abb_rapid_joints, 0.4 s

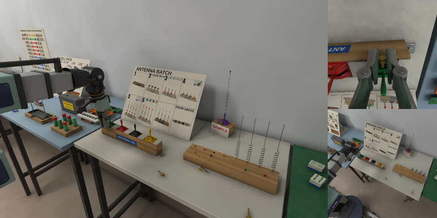R joints -93 85 58 61 0 -80 4, 18 600 69, 0 10 -99, -100 1 1, 10. Torso joints 652. Base. Camera 665 128 476, -52 75 -41, 83 56 -2
MoveAbsJ [-93.1,85.4,58.5,61.1,-0.1,-79.6,3.9], vmax, fine, tool0;
g_MoveTo 10.1;
Set_torso [652.2];
Set_base [0.0,0.0,0.0];

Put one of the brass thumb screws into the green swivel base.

g_MoveTo 21.2;
Set_base [-0.2,0.0,0.0];
